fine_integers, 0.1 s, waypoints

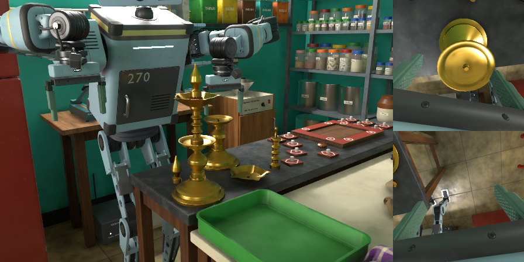R 476 -399 265, 1 0 -100, 0 -100 0, 110. L 436 99 194, 0 0 -100, -36 -93 0, 110. Base. Camera 1362 -653 449, -79 55 -26, 57 82 -2
47627,-39882,26539,-31388,3,-83,11000,43574,9943,19436,-30874,5697,-19,11000,0,0,0

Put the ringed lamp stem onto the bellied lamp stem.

47697,-39826,26482,-31420,-4,-6,11000,47138,12224,19780,-31006,-4502,24,11000,8,-49,-6
